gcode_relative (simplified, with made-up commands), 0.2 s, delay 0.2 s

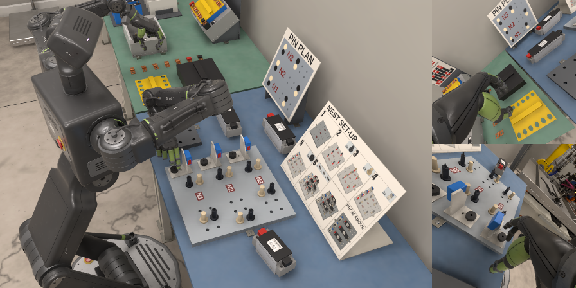R 274 -61 47, 2 -1 -100, -24 -97 0, 74, tips 15 -7 124, 20 100 125, 4 66 118, -10 41 66, -21 39 60. L 444 375 220, 0 -1 -100, -94 35 0, 34, tips 15 -23 124, 24 -72 125, 6 -71 125, -10 -40 66, -21 -39 59. Base. Camera -231 -1077 1174, 41 60 -69, 82 -57 0

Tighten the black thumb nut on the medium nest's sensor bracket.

T1 G91 G1 X0.0 Y0.0 Z0.0 A0.0 B0.0 C0.0 S96.0
T1 M100 (middle) -0.4 5.5 0.3
T2 G91 G1 X0.0 Y0.0 Z0.0 A0.0 B0.0 C0.0 S34.1
